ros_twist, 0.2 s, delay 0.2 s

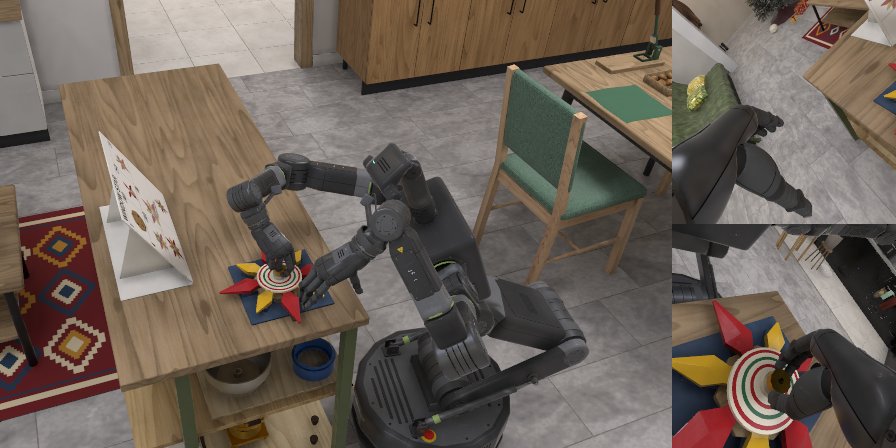R 518 -12 848, 0 0 -100, -64 77 0, 26, tips 15 25 125, 24 67 125, 6 66 126, -10 40 66, -21 39 60. L 460 328 1082, 0 0 -100, -100 0 0, 96, tips 15 12 123, 21 -106 124, 4 -106 125, -13 -107 122, -28 -104 102. Base. Camera 719 1315 2103, -20 -75 -63, -98 21 5

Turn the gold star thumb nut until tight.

right_twist: {linear: {x: -0.001, y: 0.000, z: -0.002}, angular: {x: -0.01, y: 0.00, z: -1.73}}
right_gripper: {position: 0.009}
right_thumb: {thumb_x: 0.004, thumb_y: 0.030, thumb_z: -0.010}
right_index: {index_x: -0.005, index_y: -0.019, index_z: -0.008}
right_middle: {middle_x: 0.000, middle_y: -0.012, middle_z: -0.005}
right_ring: {ring_x: 0.000, ring_y: 0.000, ring_z: -0.007}
right_little: {little_x: 0.003, little_y: 0.000, little_z: -0.005}
left_twist: {linear: {x: -0.002, y: -0.002, z: 0.001}, angular: {x: 0.00, y: 0.00, z: 0.00}}
left_gripper: {position: 0.096}
left_thumb: {thumb_x: 0.000, thumb_y: 0.000, thumb_z: 0.000}
left_index: {index_x: 0.000, index_y: 0.000, index_z: 0.000}
left_middle: {middle_x: 0.000, middle_y: 0.000, middle_z: 0.000}
left_ring: {ring_x: 0.000, ring_y: 0.000, ring_z: 0.000}
left_little: {little_x: 0.000, little_y: 0.000, little_z: 0.000}
cmd_vel: {linear: {x: 0.000, y: 0.000}, angular: {z: 0.00}}
